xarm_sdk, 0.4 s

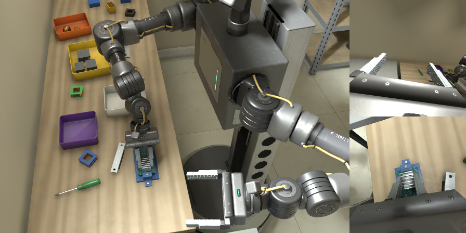R 404 172 44, 4 53 -85, 100 -7 0, 30. L 333 478 328, 96 -28 -7, -28 -96 -1, 110. Base. Camera 453 827 1049, -15 -63 -76, -97 24 -1
right.set_servo_cartesian([404.5, 171.8, 44.1, -179.9, -32.3, 85.7])
right.set_gripper_position(233)
left.set_servo_cartesian([333.2, 477.8, 327.7, -170.3, -85.9, -25.8])
left.set_gripper_position(850)
base.move(0.0, 0.0, 0.0)

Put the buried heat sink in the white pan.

right.set_servo_cartesian([404.3, 171.1, 64.9, -179.9, -32.2, 85.8])
right.set_gripper_position(0)
left.set_servo_cartesian([333.2, 477.4, 327.9, -169.8, -85.9, -26.3])
base.move(0.1, 0.0, 0.0)
